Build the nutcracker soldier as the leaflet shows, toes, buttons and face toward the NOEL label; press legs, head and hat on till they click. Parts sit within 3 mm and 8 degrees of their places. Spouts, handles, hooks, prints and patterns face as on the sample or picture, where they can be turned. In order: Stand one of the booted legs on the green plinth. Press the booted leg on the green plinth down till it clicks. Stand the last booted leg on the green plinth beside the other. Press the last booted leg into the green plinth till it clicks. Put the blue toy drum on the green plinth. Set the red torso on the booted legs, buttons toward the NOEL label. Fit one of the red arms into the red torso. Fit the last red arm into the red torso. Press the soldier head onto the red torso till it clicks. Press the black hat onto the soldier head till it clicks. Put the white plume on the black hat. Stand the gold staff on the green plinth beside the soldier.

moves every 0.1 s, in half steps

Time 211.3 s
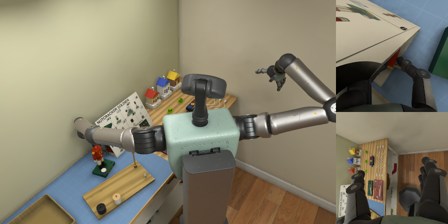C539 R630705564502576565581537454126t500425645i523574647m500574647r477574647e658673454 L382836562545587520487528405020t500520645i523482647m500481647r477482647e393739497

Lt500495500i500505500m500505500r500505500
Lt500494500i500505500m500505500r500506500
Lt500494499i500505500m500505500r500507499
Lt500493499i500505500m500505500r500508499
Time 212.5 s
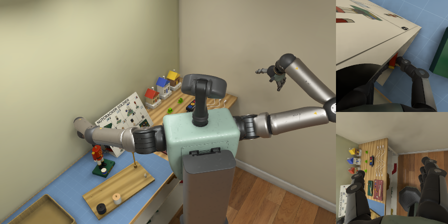C539 R630705564502576565581537454126t500425645i523574647m500574647r477574647e658673454 L382835562545587521487529405015t500519646i523496647m500486646r477486649e393739496

Lt500486494i500506497m500506498r500512495
Lt500485494i500506498m500507498
L502508495t500488496
Lt500489496i500502499m500508497r500511496
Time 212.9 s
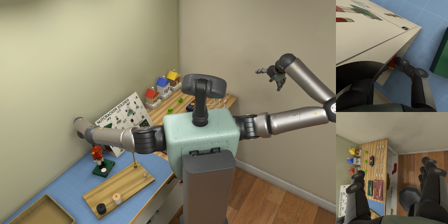C539 R630705564502576565581537454126t500425645i523574647m500574647r477574647e658673454 L382835562545587521487529405010t500515644i523500645m500487646r477488647e393739496

Lr500510497
L502510495r500511496
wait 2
L501512493
Lr500510497
hold
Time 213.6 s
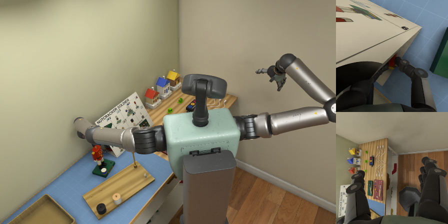C539 R630705564502576565581537454126t500425645i523574647m500574647r477574647e658673454 L382836562545587521487530405009t500514644i523501644m500487646r477488647e393739497

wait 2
L501506493
L500502494
L495500489
L489498483
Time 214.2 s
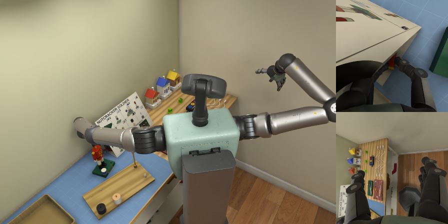C539 R630705564502576565581537454126t500425645i523574647m500574647r477574647e658673454 L381835562545587521487529405009t500514644i523501644m500487646r477488647e393739496

L485498478
L485498480
L485496480e497494497
L486496482e493492494
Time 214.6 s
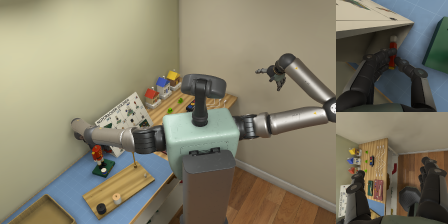C539 R630705564502576565581537454126t500425645i523574647m500574647r477574647e658673454 L378835558545587520487528405007t500514644i523502644m500488646r477488647e392738495

L486496482e494492496
L485498480e497494497
L486498482e497496499
L489498485t500491496i500501500r500510496e500500500
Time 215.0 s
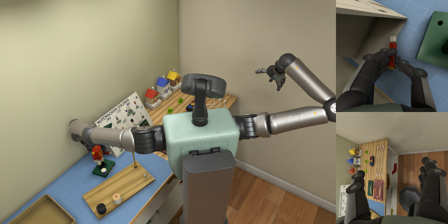C539 R630705564502576565581537454126t500425645i523574647m500574647r477574647e658673454 L374835555545587520487528405006t500513644i523502644m500489645r477489648e391737494

L494496490
hold
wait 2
Lt500495498m500503499r500505498
Lt500499500m500501500r500501500
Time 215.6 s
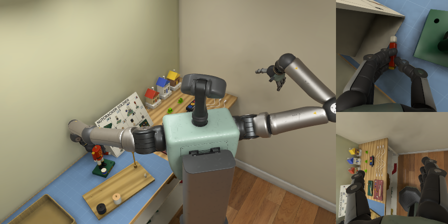C539 R630705564502576565581537454126t500425645i523574647m500574647r477574647e658673454 L373835554545587520487528405006t500514644i523503644m500489645r477489647e390737494

Lt500501500i500499500m500499500r500499500
hold
Lt500501499i500498500m500498500r500499499
Li500498500m500498500r500499499
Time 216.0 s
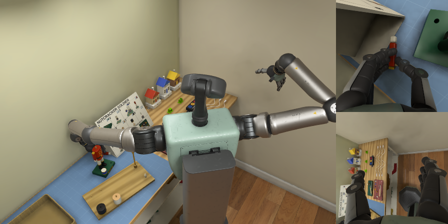C539 R630705564502576565581537454126t500425645i523574647m500574647r477574647e658673454 L373835554545587520487528405008t500515644i523502644m500489645r477487648e390737494

Lt500505500i500494501m500494501r500495500
Lt500511501i500485502m500490501r500491500
Lt500511501i500481502m500489501r500491500
Lt500507501i500482502m500493501
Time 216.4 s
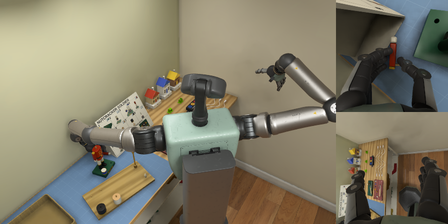C539 R630705564502576565581537454126t500425645i523574647m500574647r477574647e658673454 L373835554545587520487528405025t500523645i523489645m500480646r477479647e390737494

Lt500502500m500497500r500497499
Lr500499499
Li500497500
hold
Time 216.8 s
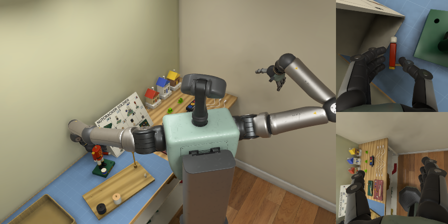C539 R630705564502576565581537454126t500425645i523574647m500574647r477574647e658673454 L373835554545587520487528405030t500525645i523478646m500477646r477477646e390737494

L504500498495500504500
L506502500489498511500
L511502500484494518500
L511502500479492522500
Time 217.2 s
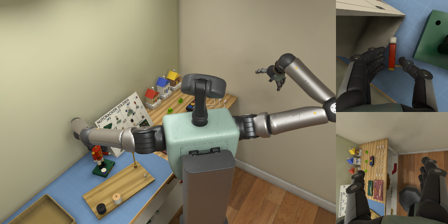C539 R630705564502576565581537454126t500425645i523574647m500574647r477574647e658673454 L374836554536593513488518402030t500525645i523477646m500477646r477477646e389736491

L511502500481494521500
L509502501485496517500
L506500500490496513500
hold
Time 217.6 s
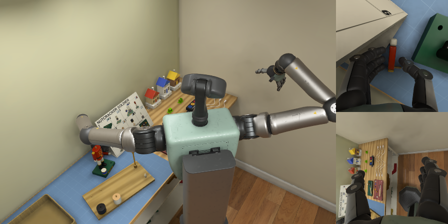C539 R630705564502576565581537454126t500425645i523574647m500574647r477574647e658673454 L376836554524597504490507401030t500525645i523477646m500477646r477477646e389735491

L501498497
hold
hold
L501500497
L501500497503502501500t500499500i500501500m500501500r500501500
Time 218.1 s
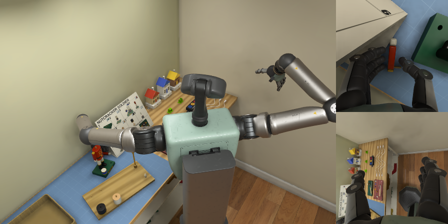C539 R630705564502576565581537454126t500425645i523574647m500574647r477574647e658673454 L376836554524597504490507401030t500525645i523477646m500477646r477477646e389735491

L501500497t500495500i500504500m500504500r500504500
L501500497503500501500
Lt500495500i500504500m500504500r500504500
Lt500495500i500504500m500504500r500505500
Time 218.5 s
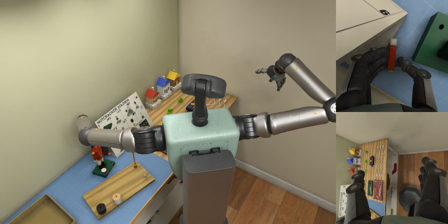C539 R630705564502576565581537454126t500425645i523574647m500574647r477574647e658673454 L376837554524597506489509401023t500521645i523480646m500480646r477479646e388735489

Lt500495500i500504500m500504500
Lt500495500i500504500m500504500r500505500
Lt500495500i500505500m500504500r500505500
Lt500495500i500505500m500504500r500505500
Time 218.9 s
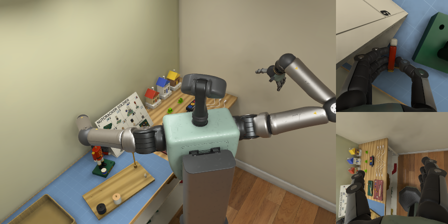C539 R630705564502576565581537454126t500425645i523574647m500574647r477574647e658673454 L376836554523597506489509401013t500516645i523485647m500484646r477483647e388735489

Lt500501500i500505500m500499500r500505500
Li500499500m500499500r500506500
Lt500493497i500503499m500504499r500503499
Lt500485494i500506497m500507497r500506497
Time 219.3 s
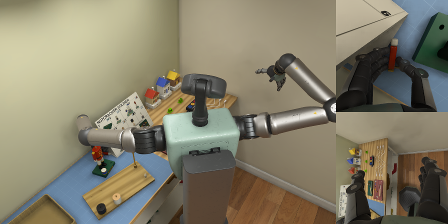C539 R630705564502576565581537454126t500425645i523574647m500574647r477574647e658673454 L376836554523597507489509401014t500516645i523486647m500485647r477485647e388735489

L500498494t500481492i500510496m500510497r500508496
L500492494
L498484494
L495478493503500501500t500484493r500508497
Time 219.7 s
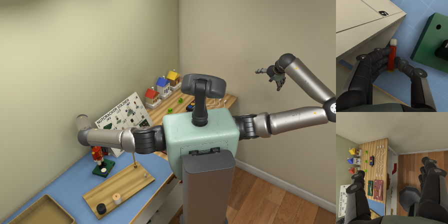C539 R630705564502576565581537454126t500425645i523574647m500574647r477574647e658673454 L375836553524597506489509401010t500513644i523489646m500485647r477485646e387734488

L494476490504502500500i500505498m500511495
L493476488504502500500
L495478489
L497484493503500501500
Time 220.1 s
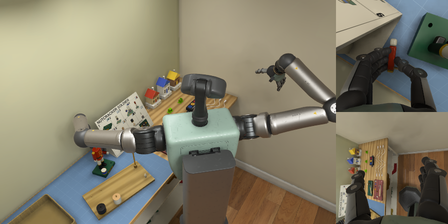C539 R630705564502576565581537454126t500425645i523574647m500574647r477574647e658673454 L374830551523597508488511401010t500513644i523489646m500485647r477485646e384731483

L498490496
hold
hold
hold
L492484492506502498500
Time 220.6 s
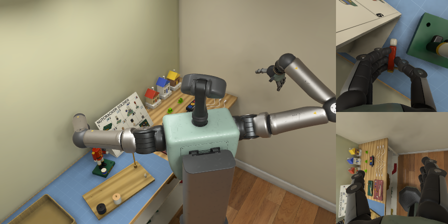C539 R630705564502576565581537454126t500425645i523574647m500574647r477574647e658673454 L373829551523597509488512401010t500513644i523489646m500485647r477485646e384731482

L483470485510502498500
L479454481513504499500
L482442482513508499500
L489428485510512502500
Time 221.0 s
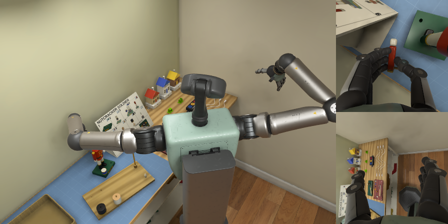C539 R630705564502576565581537454126t500425645i523574647m500574647r477574647e658673454 L369821548524596516485520403010t500513644i523489646m500485647r477485646e381726473

L499420492507516506500
L503416497506518508500
L503414497504518509500i500504499m500512495
L505416491504516509500
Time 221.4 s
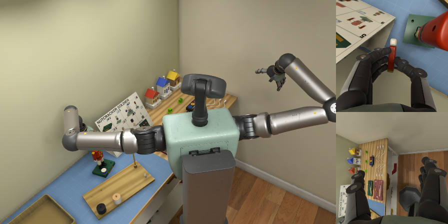C539 R630705564502576565581537454126t500425645i523574647m500574647r477574647e658673454 L369803547521596518472523407010t500513644i523489646m500485647r477485646e379719467

L508416484503516507500
L517420473505512507500
L522426465504506505500
L527430454506500504500
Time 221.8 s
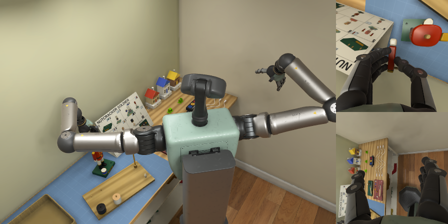C539 R630705564502576565581537454126t500425645i523574647m500574647r477574647e658673454 L371788543517597519463525411010t500513644i523489646m500485647r477485646e378713458

L531438450505498502500
L542454444503498501500
L550472443499496503500
L557498444494492502500
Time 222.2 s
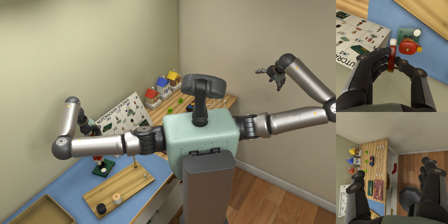C539 R630705564502576565581537454126t500425645i523574647m500574647r477574647e658673454 L379776531514597522464526410010t500513644i523489646m500485647r477485646e379707443

L563522448492490501500
L562538451490488502500
L562542451490488502500e507482475
L558546452491490499500
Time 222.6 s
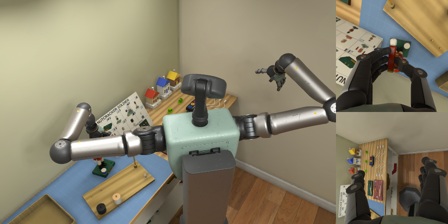C539 R630705564502576565581537454126t500425645i523574647m500574647r477574647e658673454 L393783520510598517471519406010t500513644i523489646m500485647r477485646e381703435

L553552454492492497500
L543560458493494494500t500486493m500513494
L533568460494494490500
L524574464495496487500
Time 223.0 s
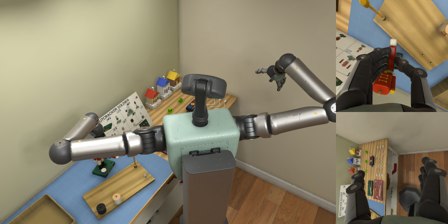C539 R630705564502576565581537454126t500425645i523574647m500574647r477574647e658673454 L403796511514598512477515404010t500513644i523489646m500485647r477485646e381702433

L517578467496498484500
L516582470496498484500
L516580470496498484500
L514574470498498486500
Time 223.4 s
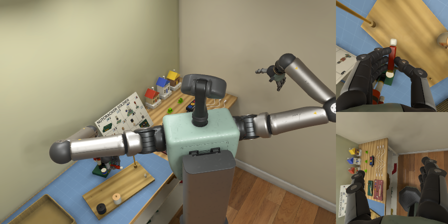C539 R630705564502576565581537454126t500425645i523574647m500574647r477574647e658673454 L407814504525596508481513403010t500513644i523489646m500485647r477486646e380704436

L513564475499498487500
L511548478498498490500
L507532486500500494500
L502514495
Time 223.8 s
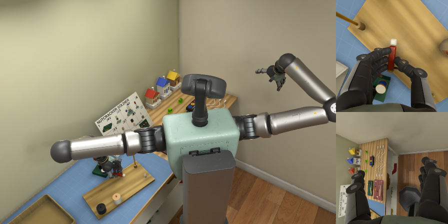C539 R630705564502576565581537454126t500425645i523574647m500574647r477574647e658673454 L409825500532594507483514402010t500513644i523489646m500485647r477486646e380706439

L503502497500500500500
hold
L499498498
L499500498
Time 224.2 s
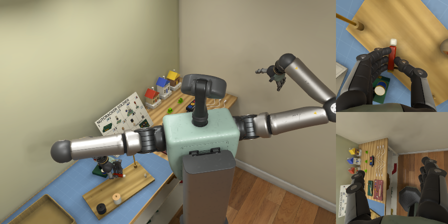C539 R630705564502576565581537454126t500425645i523574647m500574647r477574647e658673454 L409826500532594507483514402010t500513644i523489646m500485647r477486646e380706439

L502512499497498503500
L506524500497498508500
L507526501498498510500
L504522500499498507500
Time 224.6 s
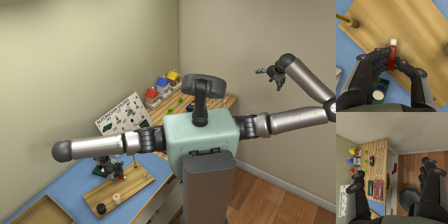C539 R630705564502576565581537454126t500425645i523574647m500574647r477574647e658673454 L410830500528596506483511402010t500513644i523489646m500485647r477486646e379709442

L502518499
L501512497t500486494i500503499m500514494
hold
hold
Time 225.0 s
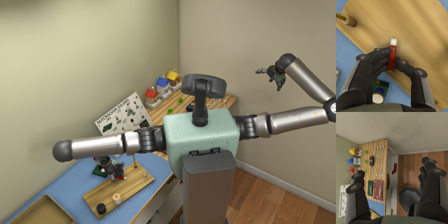C539 R630705564502576565581537454126t500425645i523574647m500574647r477574647e658673454 L410832500527596506484511402010t500513644i523490645m500485647r477485646e379710443

Lt500489496i500502500m500511496r500506498
L501500497t500496499i500501500m500504499r500502500
Lt500501500i500499500m500499500r500499500
L501498497
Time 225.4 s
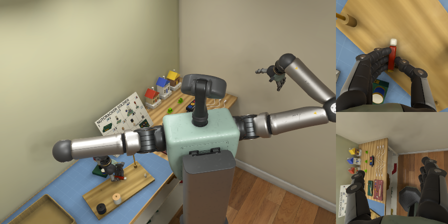C539 R630705564502576565581537454126t500425645i523574647m500574647r477574647e658673454 L410832500527596506484511402013t500515645i523489645m500484647r477485647e379710443

L501486497i500498500
L501470497t500499499i500500501
L501452497t500501499i500498500m500499499r500499499
L502438499t500505499i500495500m500495499r500495500
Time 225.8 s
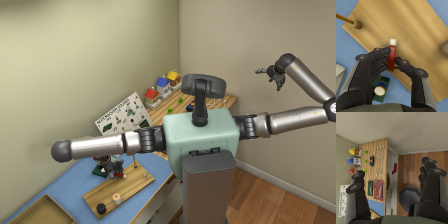C539 R630705564502576565581537454126t500425645i523574647m500574647r477574647e658673454 L410825500527596506484511402015t500516644i523488645m500483646r477484646e379707440

L502426499t500511500i500490500m500491499r500491500
L501420497t500513500i500487501m500489500r500489500e511476465
L501426497t500513501i500486501m500489501r500488501e511484465
L502436499t500512501i500486501m500489501r500488501e510486476
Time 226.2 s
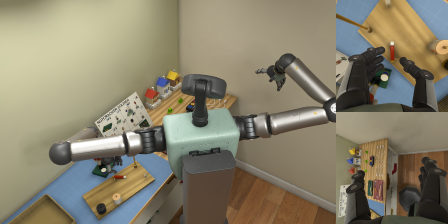C539 R630705564502576565581537454126t500425645i523574647m500574647r477574647e658673454 L410809500526596506484511402040t500528645i523474646m500471647r477471647e381702433

L502456499t500512500i500487500m500489500r500488500
L500470500t500513500i500487500m500488500r500488500
L501486497t500513500i500488500m500488500r500488500
Lt500513500i500488500m500488500r500488500
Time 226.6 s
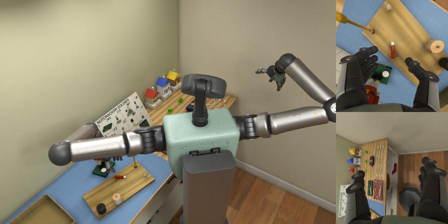C539 R630705564502576565581537454126t500425645i523574647m500574647r477574647e658673454 L410804500527596506484511402067t500542645i523459647m500457647r477457647e382700430

Lt500513500i500488500m500488500r500488500
Lt500511500i500490500m500491500r500491500
Lm500495500r500495500
hold
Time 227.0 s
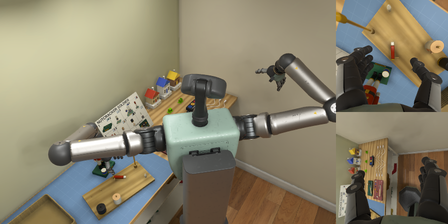C539 R630705564502576565581537454126t500425645i523574647m500574647r477574647e658673454 L410804500527596506484511402088t500554645i523448647m500447647r477447647e382700430

L500500500
hold
hold
hold
R501494497 L501496497
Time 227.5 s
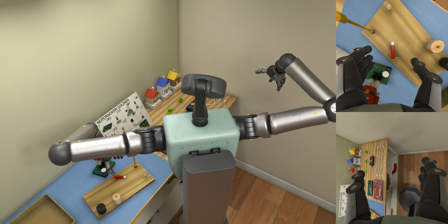C539 R630705564502576565581537454126t500425645i523574647m500574647r477574647e658673454 L410804500527596506484511402089t500555645i523447647m500447647r477447647e382700430

R501484497e500484500 L501484497e498486501
R501468497e500468500 L499468498e499468503
R501454497e498456501 L499454498e500458500
R501446497e496452502 L501446497e501458497
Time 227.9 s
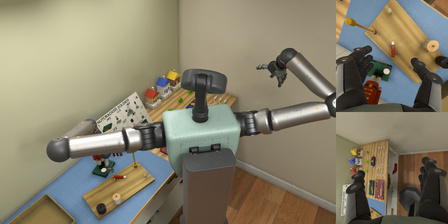C539 R630699564502576565581537454126t500425645i523574647m500574647r477574647e657667454 L410798500527596506484510402089t500555645i523447647m500447647r477447647e382694430

R501448497e498452501 L502448499e501456497
R501456497e500456500 L502456499500500500500e499456503
R501458497e500458500 L501456497e499456503
R501458497e500458500 L499456498e500458500
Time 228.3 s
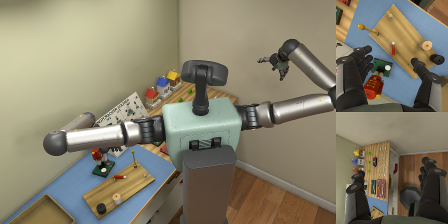C539 R630687564502576565581537454126t500425645i523574647m500574647r477574647e657657454 L410786500527596506483510402089t500555645i523447647m500447647r477447647e383685430

R501464497e503462501 L499464498e499460503
R501480497e504476500 L501480497e498472505
hold
hold
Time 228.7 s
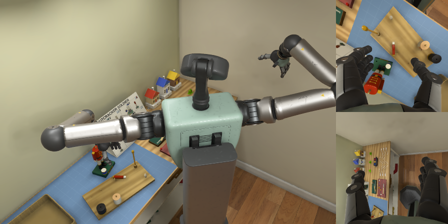C539 R630684564502576565581537454126t500425645i523574647m500574647r477574647e658652454 L410783500527596506484510402089t500555645i523447647m500447647r477447647e382679431

L500498500
hold
hold
B501498503
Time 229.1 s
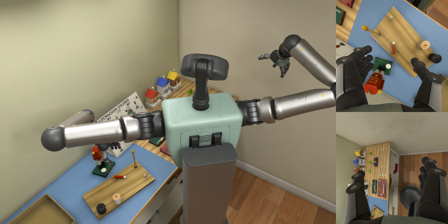C539 R630684564502576565581537454126t500425645i523574647m500574647r477574647e658652454 L410783500527596506484510402089t500555645i523447647m500447647r477447647e382679430

B503492511
B506484523
B509476535
B513469545
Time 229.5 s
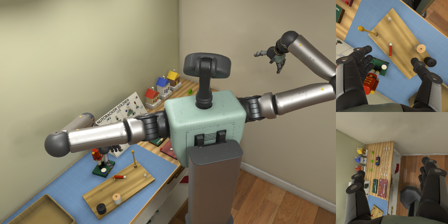C539 R627683576497576565584537461126t500425645i523574647m500574647r477574647e663652466 L412783494526596508492511401089t500555645i523447647m500447647r477447647e389679425

B516463553
B518458561
B520454568
B522451574
